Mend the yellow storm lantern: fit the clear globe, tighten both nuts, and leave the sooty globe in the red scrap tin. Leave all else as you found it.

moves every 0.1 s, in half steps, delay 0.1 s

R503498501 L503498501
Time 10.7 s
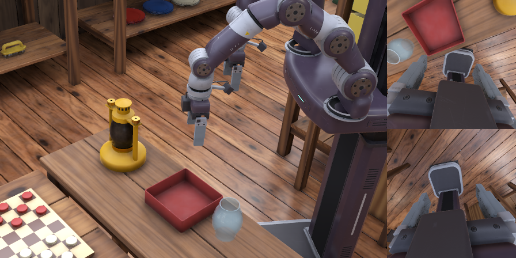C536 R551743659500600500483500599094e584626673 L522741577501600500482500598094e575640586

R503494501 L503494501
R501482502e497482499 L503480501e500484500
R501464502e497466499 L501464502e498466501
R503450501e501454502 L501450502e500454500
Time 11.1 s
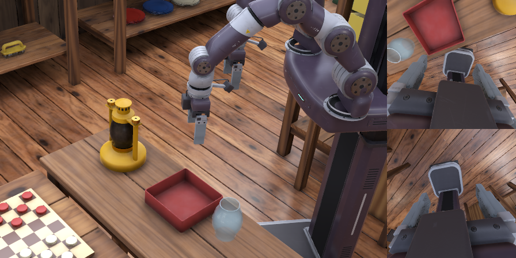C536 R551740659500600500483500599094e584624673 L522738577501600500482500598094e575638586

R503446501e507454503 L503446501e503454501
R503450501e504456502 L503450501e503456501
R503458501e497460499 L503456501e497460499
R500460500e496460498 L501460502e497460499
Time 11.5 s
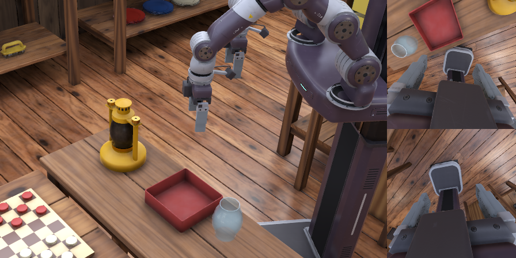C536 R552730659500600500483500599094e586614674 L522728577501600500482500598094e576629586

R500462500e494460499 L500462500e497462499
R503472501e489468495 L503472501e494468499
L503486501
hold
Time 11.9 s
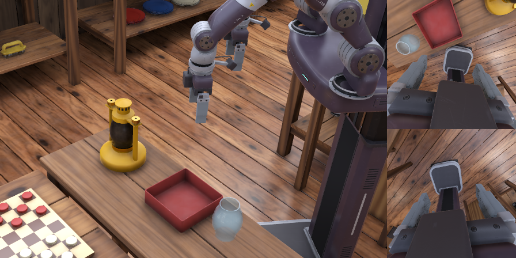C536 R551723659500600500483500599094e584606673 L522721577501600500482500598094e575620586

hold
hold
hold
B501499501
B504495505
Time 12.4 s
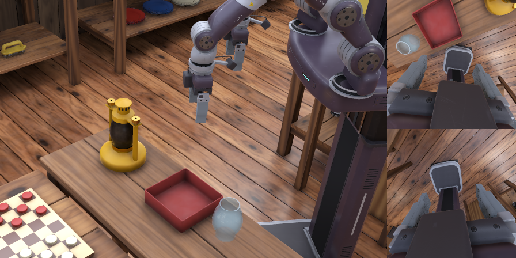C536 R551723659500600500483500599094e584606673 L522721577501600500482500598094e575620586

B509488512
B515480521
B522472529
B527466535
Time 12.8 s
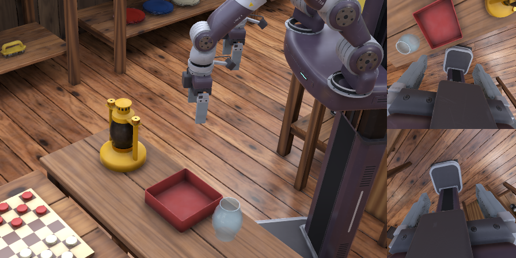C536 R548723659500600501480499598094e579606675 L521721577500600500479500598094e572620588

B532460541
B536455547
R500498500 B540450552
B543448555
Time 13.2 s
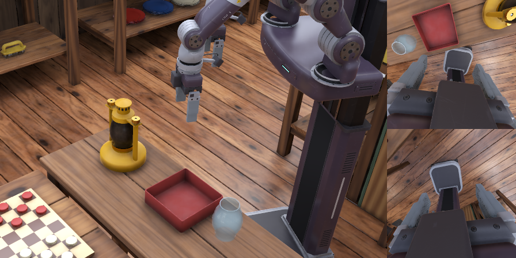C536 R530723662500600500468500595094e560606681 L513721577500600500468500595094e563620594

B545446557
B546445558
B545445558
B544447556
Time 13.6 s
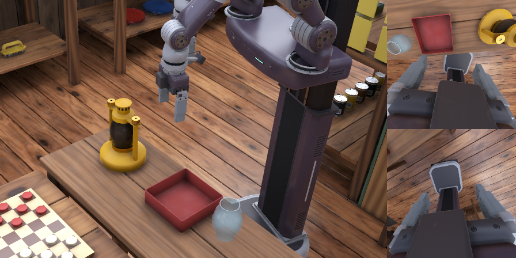C536 R505723662500600500453500588094e531606686 L502721576501600500452500588094e550620601

B542449554
B539452550
B535457545
B530462540
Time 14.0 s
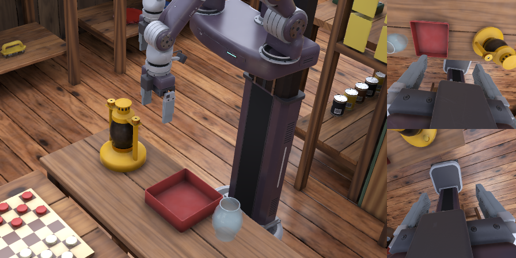C536 R481723659500600500440500580094e504606687 L492721573501600500439500579094e536620605

B525468533
B519475526
B514482518
B508490510
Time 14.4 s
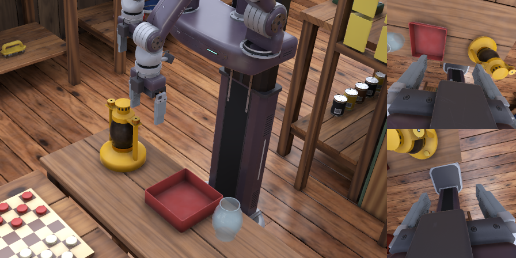C536 R467723655500600500432500573094e487606685 L486721570501600500431500573094e527620607

hold
hold
hold
hold
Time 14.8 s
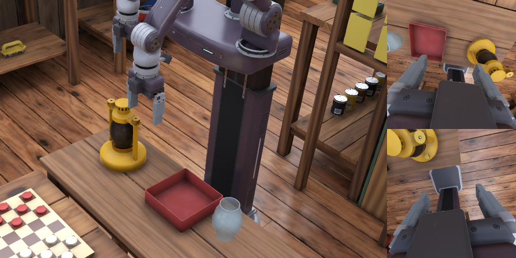C536 R465723653500600500431500572094e484606684 L486721570501600500430500571094e525620607

hold
hold
hold
hold
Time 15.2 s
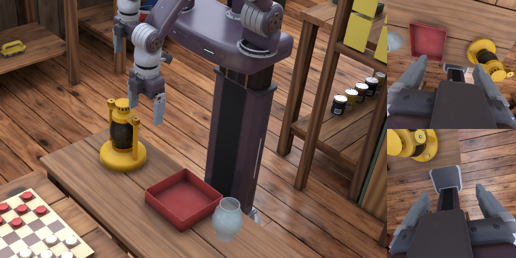C536 R465723653500600500431500572094e484606684 L486721569501600500430500571094e525620607

hold
R497504492500502500460 L502500506500516500460
R488510479500502500460 L499506513500534500460
R476520458500504500460 L495512525500564500461
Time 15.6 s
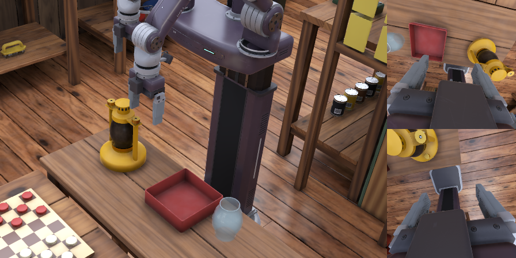C536 R465724653500600500431500572092e484606683 L486721570501600500433500574073e525620607

R466530443500506500473 L494516533500588500500
R462534434498508501500 L494516538500604500500
R461534432498508501500 L497516541500610500500
R464534433498508501500 L497518541500612500500
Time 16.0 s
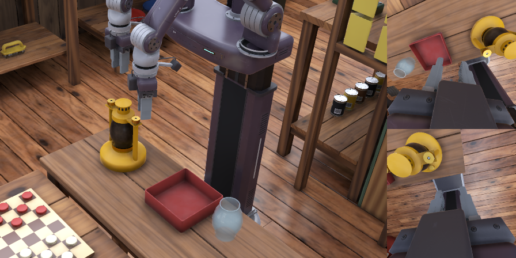C536 R458729641500600501434500575034e478613673 L485724576501600500485500599034e523620609

R464532437498508501500 L495518542501614502500
R472524452498506501500 L495518542501612502500
R483514468498504501500 L495518542500612500500
R494506487 L495518542498612501500
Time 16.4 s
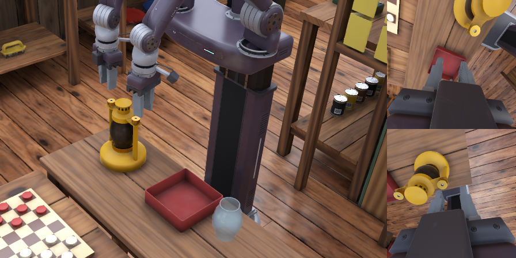C536 R451736629500600501438499578034e472623664 L483729584500600501563499578034e521620612

L497518541500612500500
R501498502 L497518541500612500500
L494518541500612500500
L496518539501608502500
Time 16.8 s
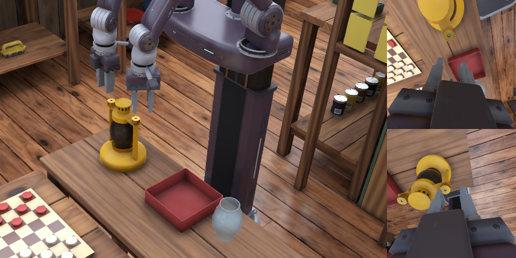C536 R450737627500600501439499579034e472624662 L482733593501600500600499507034e519621616

L496516537501602502500
L498512528500576500500
L499508520500548500500
L501502509500524500500
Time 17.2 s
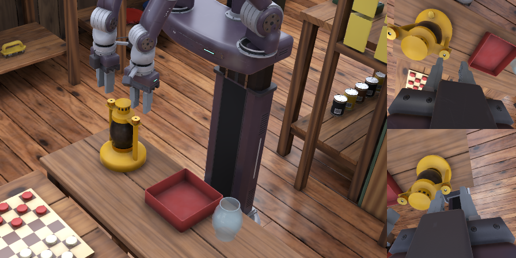C536 R450737627500600501439500579034e472624662 L481737600501600500581500441034e516622619

hold
L501498502
hold
hold
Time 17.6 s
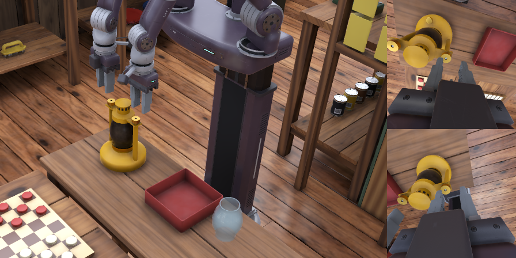C536 R450737627500600500439500579034e472624662 L481737601501600500574500432034e516623620

hold
hold
R502496503 L504496502
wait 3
R504504499500512500500 L497508502500506500500
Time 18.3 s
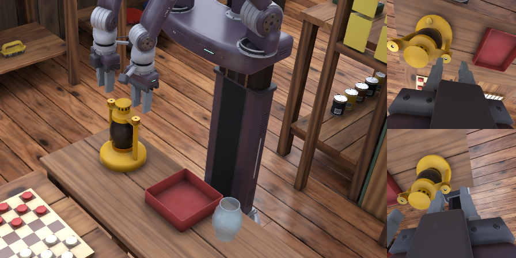C536 R450737627500600500439500579034e472624663 L481737601501600500574500433034e516622620

R511510498500530500500 L489518502501512502500
R517520496500554500500 L485532503499516503500
R520528494498570501500 L483540504498518501500
R519532492498566501500 L489540502500514500500
